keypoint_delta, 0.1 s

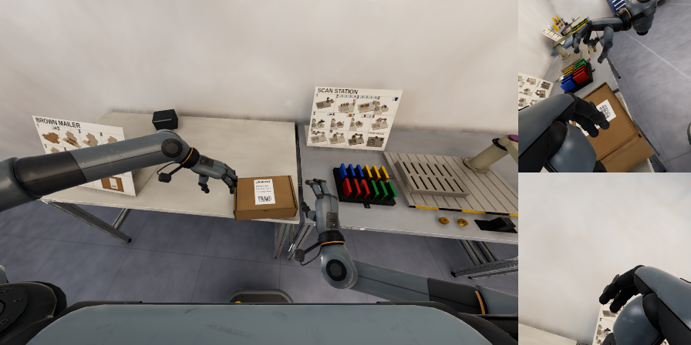R 156 477 293, -21 51 84, 22 -81 55, 60, tips 17 8 124, 27 85 124, 6 85 124, -13 40 66. L -137 501 330, 4 100 -7, -100 3 -7, 70, tips 17 -3 124, 27 -89 125, 6 -90 125, -16 -90 121. Base. Head 0 51. Camera 672, 0 78 63, 100 0 0

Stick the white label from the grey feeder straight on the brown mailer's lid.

R507495500501499501501498501t500500500i500500500m500500500r500500500 L469492501500499499500499499t501500500i500500500m500500500r500500500 B500500500 E499500
